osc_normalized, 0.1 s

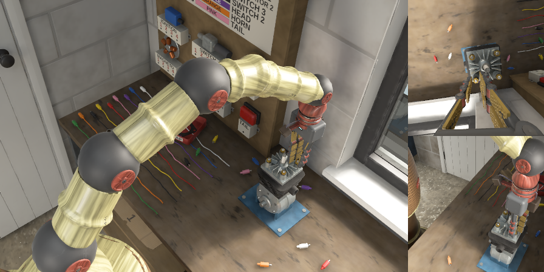R 619 -409 257, 1 0 -100, 61 79 1, 20. Base. Camera -320 -410 1306, 65 21 -73, 32 -95 2

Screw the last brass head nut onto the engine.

[-0.002, -0.003, 0.000, -0.004, 0.001, 0.343, 0.70, 0.000, 0.000, 0.000]
